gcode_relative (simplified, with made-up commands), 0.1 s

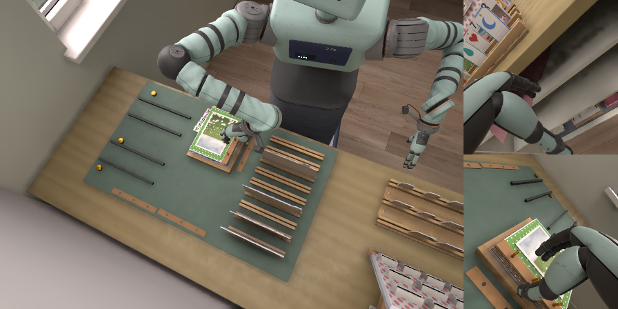R 449 -199 881, 5 0 -100, -2 -100 0, 47, tips 13 9 105, 17 68 106, 4 69 105. L 287 384 720, -1 0 -100, -100 0 1, 81, tips 13 10 103, 18 -89 104, 3 -90 105. Base. Camera 839 -5 1832, -34 -19 -92, -26 96 -10

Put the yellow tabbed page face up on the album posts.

T1 G91 G1 X16.0 Y6.3 Z8.1 A-0.2 B0.4 C4.1 S26.9
T1 M100 (thumb) 0.0 2.4 0.0
T1 M100 (middle) 0.0 -3.0 0.0
